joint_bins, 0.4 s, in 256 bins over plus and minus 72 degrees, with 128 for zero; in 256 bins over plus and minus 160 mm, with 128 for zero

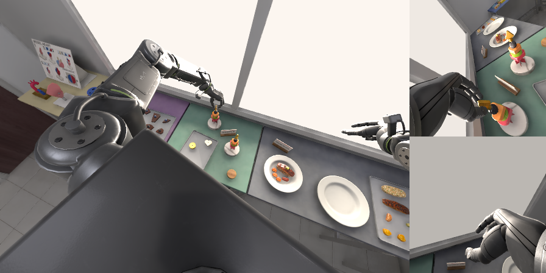R joints 47 53 -47 110 41 -62 86, 592 -201 420, 24 51 -82, 91 -42 0, 21, tips 13 16 104, 13 63 105, 5 37 63, -9 34 55, -18 32 50. L joints 79 40 -132 53 -8 37 82, 571 309 192, 0 0 -100, -50 87 0, 15, tips 12 -25 105, 17 -54 105, 5 -53 105, -8 -35 49, -18 -35 44. Torso joints 918. Base. Head 37 62. Camera 106 39 819, 38 29 -88, 60 -80 0

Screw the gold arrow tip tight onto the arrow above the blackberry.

128 128 128 128 128 128 128 66 128 128 128 128 128 128 128 128 128 128 128 128 128 128 128 145 129 105 162 139 69 174 68 128 128 128 129 128 128 128 128 128 128 129 132 128 128 129 127 128 128 128 128 128
